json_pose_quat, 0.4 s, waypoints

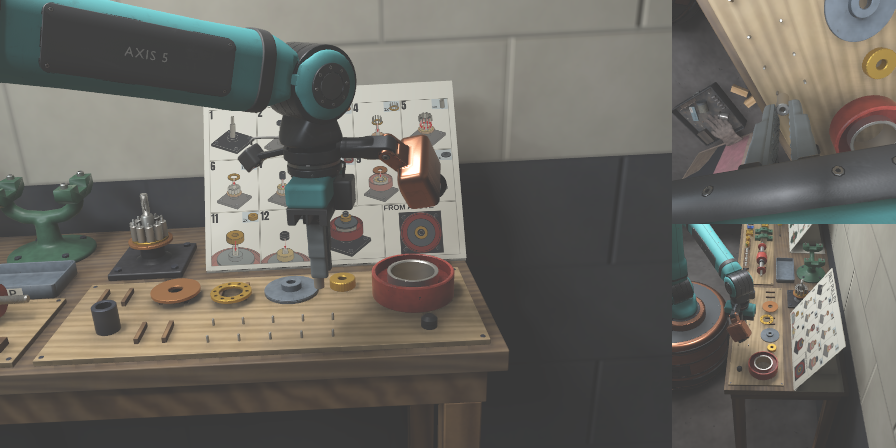R 698 -146 95, 1 0 -100, 86 52 1, 12. Camera 194 -633 418, 69 63 -36, 66 -75 -5
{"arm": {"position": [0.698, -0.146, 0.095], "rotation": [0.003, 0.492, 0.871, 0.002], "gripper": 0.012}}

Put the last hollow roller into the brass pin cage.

{"arm": {"position": [0.708, 0.023, 0.135], "rotation": [0.003, 0.495, 0.869, 0.002], "gripper": 0.000}}
